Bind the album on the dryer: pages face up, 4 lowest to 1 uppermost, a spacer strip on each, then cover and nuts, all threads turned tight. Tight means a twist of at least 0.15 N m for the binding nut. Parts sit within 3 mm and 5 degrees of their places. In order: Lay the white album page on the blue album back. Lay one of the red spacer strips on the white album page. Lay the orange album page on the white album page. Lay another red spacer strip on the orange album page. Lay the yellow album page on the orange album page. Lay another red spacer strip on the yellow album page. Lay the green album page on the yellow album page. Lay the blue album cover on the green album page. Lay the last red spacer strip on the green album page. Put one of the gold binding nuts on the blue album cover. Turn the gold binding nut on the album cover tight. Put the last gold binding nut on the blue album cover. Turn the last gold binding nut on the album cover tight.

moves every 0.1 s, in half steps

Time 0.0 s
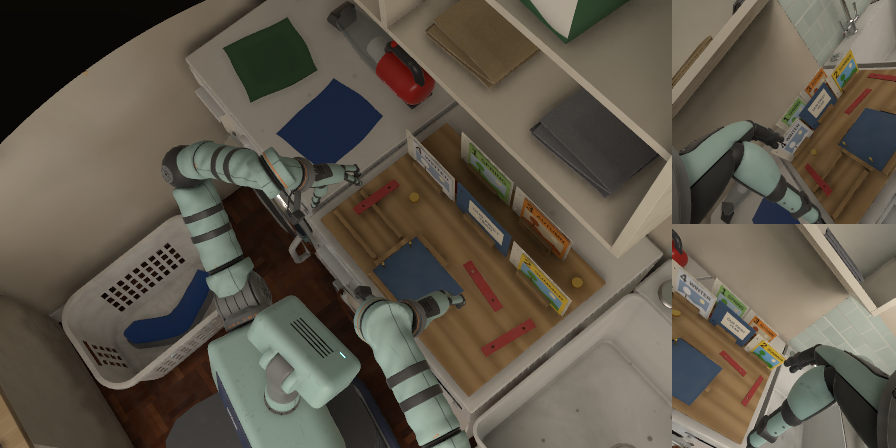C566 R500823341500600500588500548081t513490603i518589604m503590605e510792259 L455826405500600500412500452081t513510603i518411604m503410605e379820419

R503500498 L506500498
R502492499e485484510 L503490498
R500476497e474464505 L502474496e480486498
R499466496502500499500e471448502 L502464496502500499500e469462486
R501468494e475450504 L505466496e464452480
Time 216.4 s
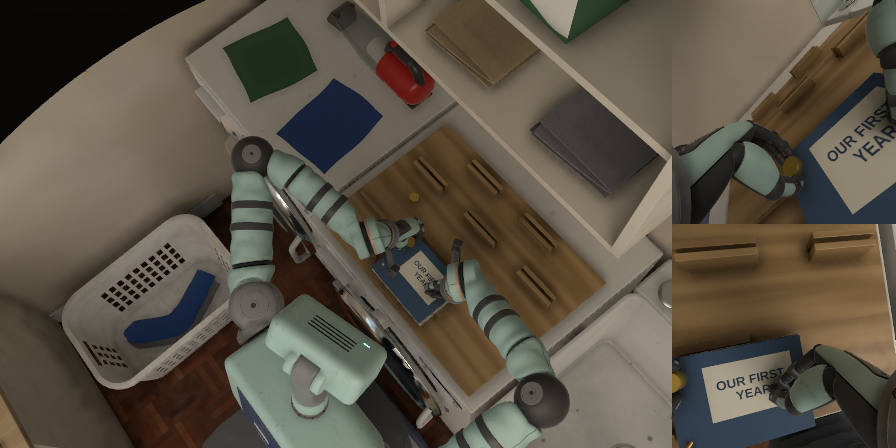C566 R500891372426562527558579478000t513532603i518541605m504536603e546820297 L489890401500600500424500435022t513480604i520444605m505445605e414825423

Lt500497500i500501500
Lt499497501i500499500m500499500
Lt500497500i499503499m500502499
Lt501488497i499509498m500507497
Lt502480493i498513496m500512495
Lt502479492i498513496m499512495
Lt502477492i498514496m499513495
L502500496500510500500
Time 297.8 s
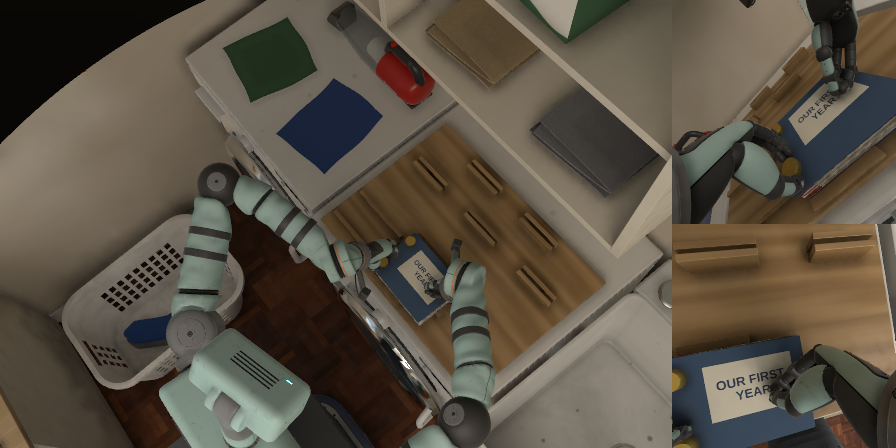C566 R500891372427562527558578478000t512532603i518540605m504536603e514828289 L474890389500600500432500427028t513481604i520440605m506440605e397824408

Re484510522 L503502498501390502500t499496500i500504500m500505500e581466470
L503500498501390502500i500504500
L502498496501432502500t500496500
L500500497501518502500i500499500m500501499
L499502498501582502500t501493498i500501499m499503498
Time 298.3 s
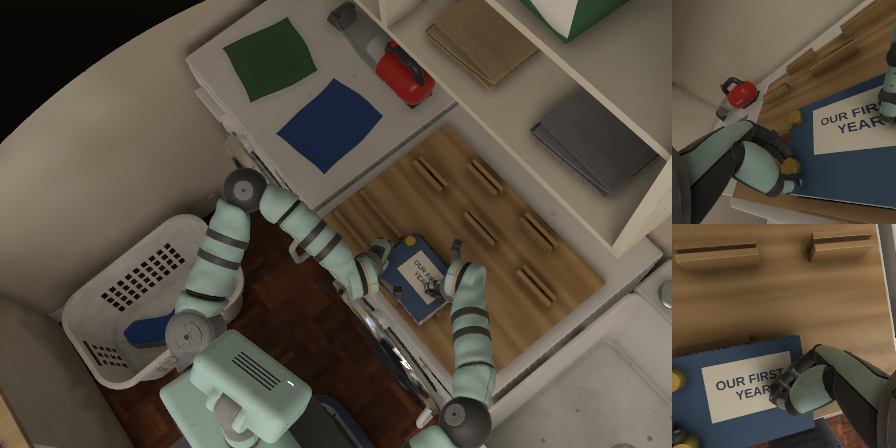C566 R500891372426562527558578479000t512532603i518540605m504536603e514828290 L474890389500600500465500406022t513477605i520443605m506443605e412818402

L499502498501604502500t501490497i499503499m499505498
L502500499500608500500t500489496i499504499m500505498
L502500499500610500500t499488497i499504500m500505499
L502500499500608500500t498488496m500505498
L502502499500604500500i500504499m500506498e429510507
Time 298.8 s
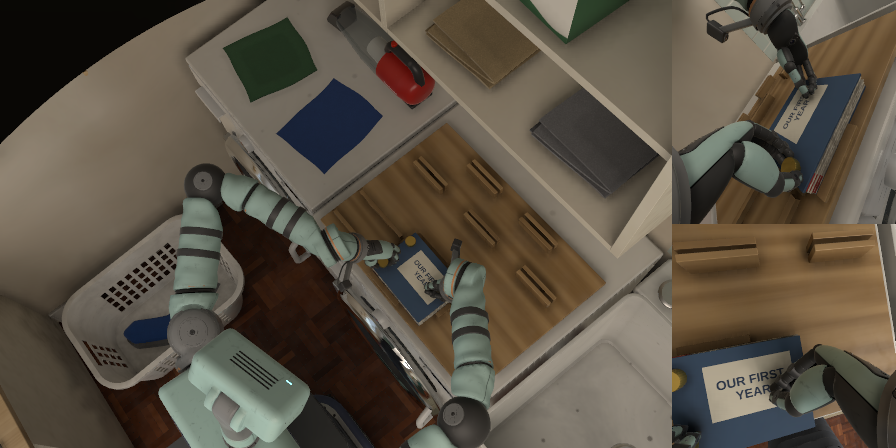C566 R500891372427562527558578478000t512532603i518540605m504536603e514828289 L473890388499600501402499480018t514475604i519445605m505444604e389828410

L503502500499600498500
L506500501499598498500e472532507
L506500501499598498500
L506500501497602500500
L506500498497606500500t497491498i499503500m500504499
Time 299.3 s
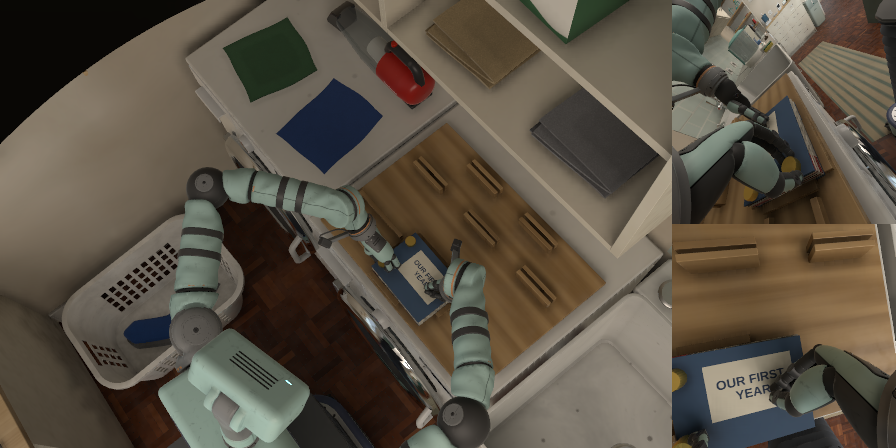C566 R500891372427562527558578479000t512532603i518540605m504536603e514828289 L473890389500600501426499568018t515475604i520446604m505445604e388834411

L506500498497608500500t499497500i500501500m500501500
L506500498497602500500t500501500i500499500m500499500
L505500496497564500500m500499500
L503500495497524500500t499502500i500498500m500498500
Lm500498500
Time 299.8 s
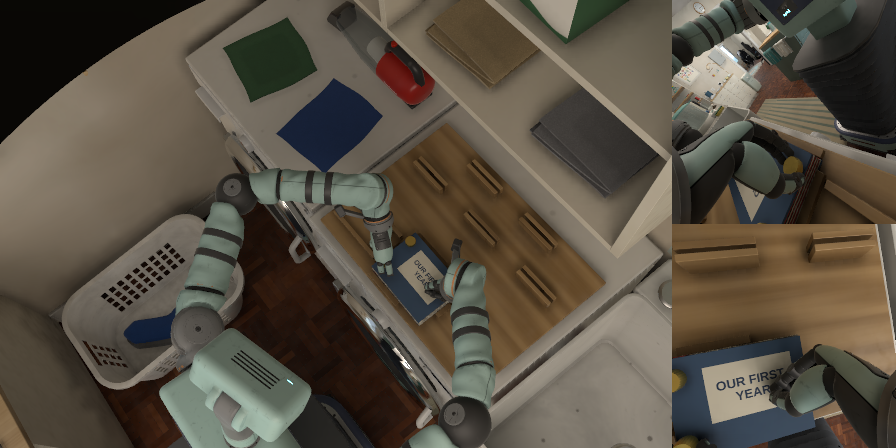C566 R500891372427562527558578478000t513532603i518540605m504536603e514828289 L474890389501600499477501597023t515479604i520444605m505443605e401841410

hold
L503500498500492500500t499500499
L503500498500454500500
L500502497501414502500
L499502498501396502500e414466507
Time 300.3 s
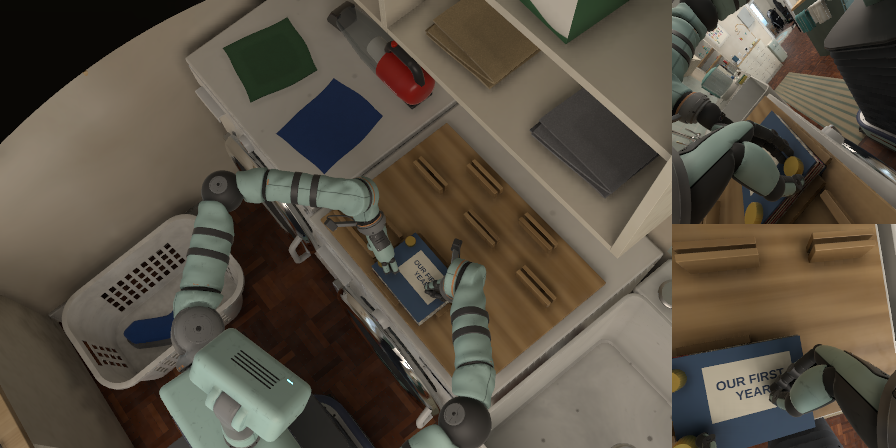C566 R500891372427562527558578478000t512532603i518540605m504536603e514828289 L474890389500600500438500578025t514480604i520443605m505442605e394840411

L499502498502392499500
L500500497502396499500m500499500
L501500494500402500500t499501501i500499500
L502500493499404498500t499502501i500498500m500498500
L502502493499402498500m500499501
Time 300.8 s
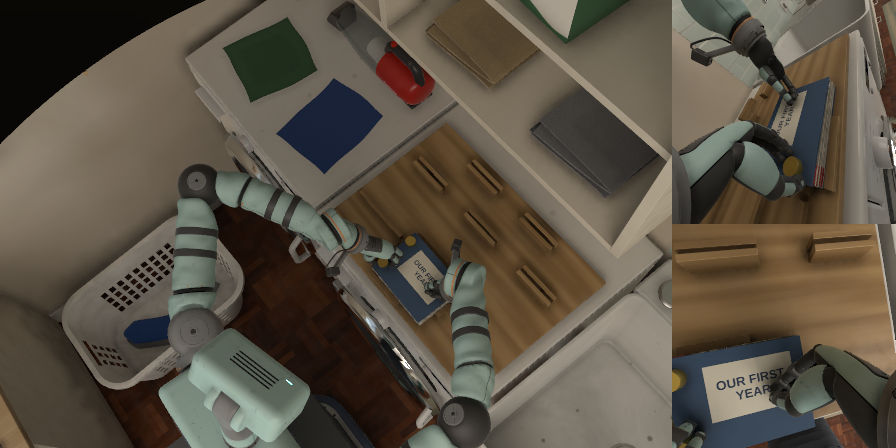C566 R500891372426562527558578478000t512532603i518540605m504536603e514828289 L474890389500600501400500494027t513481604i520442605m505441605e385828410

L502502496500398500500i500498500
L503500498500394500500
L503500498502392499500
L503500498501392502500t499499500m500501500
L503500498501390502500t499495500i500504501m500505500e582462469
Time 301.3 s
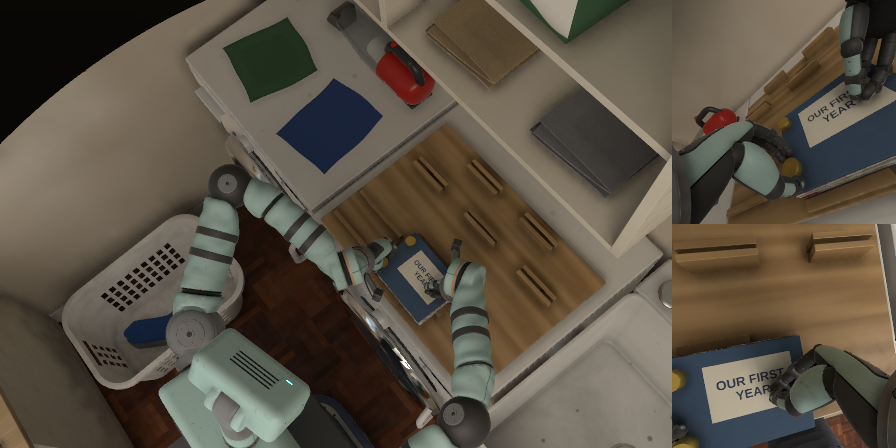C566 R500891372427562527558578478000t512532603i518540605m504536603e514828289 L474890389500600499451499413028t513481604i520440605m505441606e403824407

L502502496501392502500
L502500496501448502500t500496500i500505500
L500500497501534502500i499500499m500501499
L499502498501590502500t501492498i499502499m500504498
L499502498500606500500t501487496i499504498m500507497
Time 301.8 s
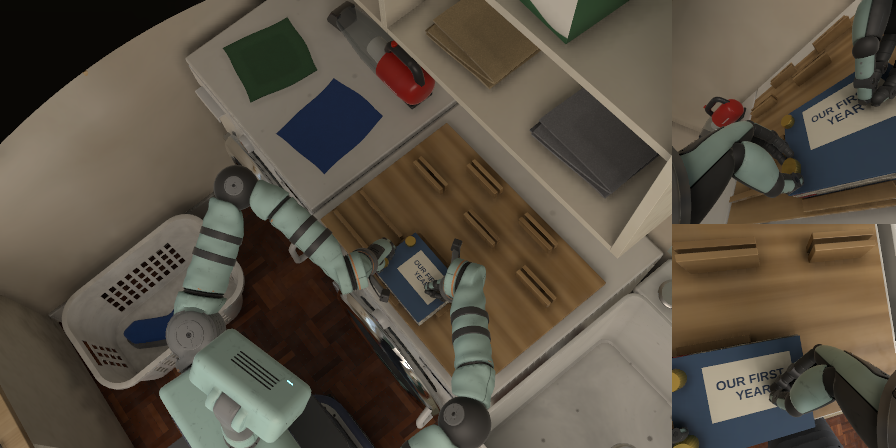C566 R500891372427562527558578478000t513532603i518540605m504536603e514828290 L474890389500600500444500417020t514477604i520445605m505445605e406822405

L499500498500608500500t500487496
L502500499500610500500t499486496i500505499m500507498
L502500499500608500500
L502500499500602500500t498487496
L503502500499598498500
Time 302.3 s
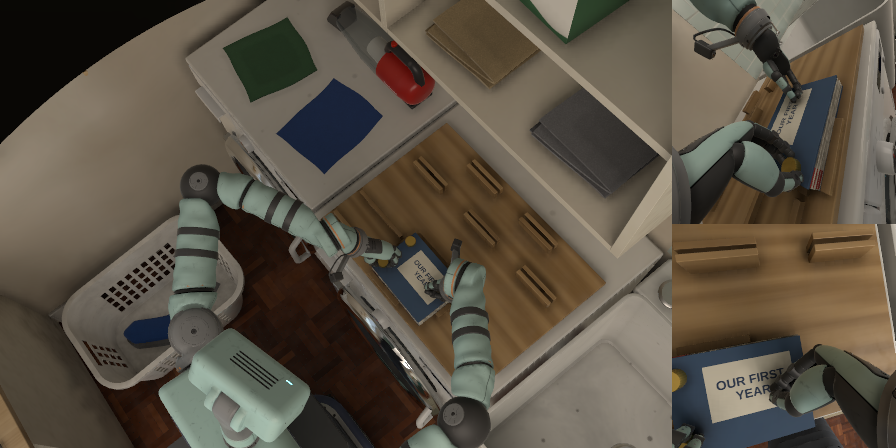C566 R500891372427562527558578479000t513532603i518540605m504536603e514828289 L473890389499600501400499502017t515475604i520446605m506445605e386829411

L503500500499598498500m499508497
L504500502499598498500
L506500501497602500500
L504500499497608500500t497492497i499503499m500505498e545542503
L506500498497610500500t499498500i500501500m500501500
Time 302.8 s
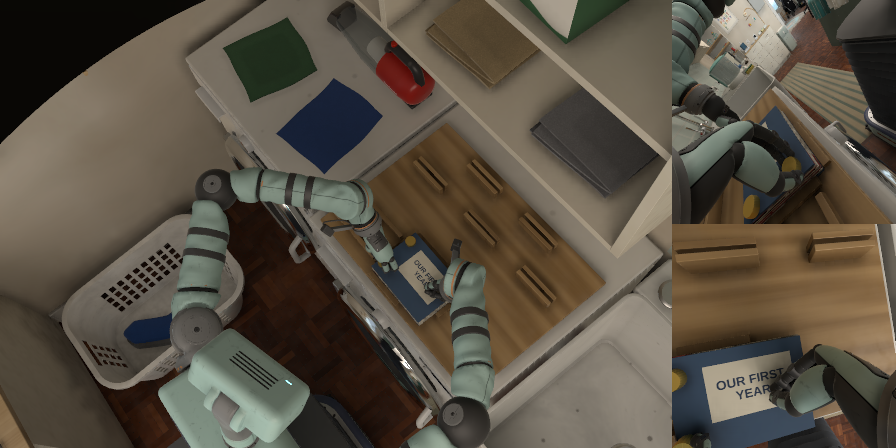C566 R500891372427562527558578479000t513532603i518540605m504536603e514828289 L473890389500600501445499584018t516476604i520445605m505445605e391837411

L506500498496582498500t499501500i500499500m500499500
L505500496499500498500t499501500i500499500m500498500
L502500496500426500500t499501500i500498500m500497500e435482508
L500500497500398500500t500502500i500498500m500497500
L500500497500394500500i500498500m500497500
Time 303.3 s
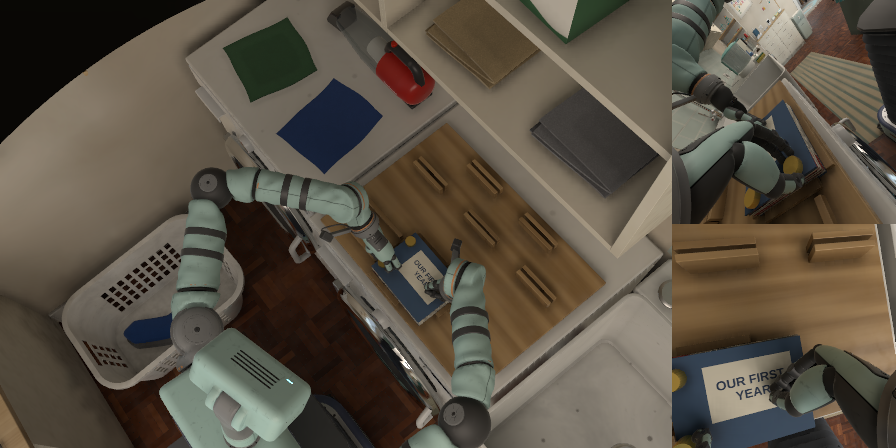C566 R500891372427562527558578478000t513532603i518540605m504536603e514828289 L474890389500600501420499561024t515479604i521443605m505442605e389836412

L502500496500398500500
L501502494500402500500t499501500i500499500
L501502494500402500500t498501500i500499500
L502500496500402500500t498501500i500499500
L505500496499398498500t499501500i499499500
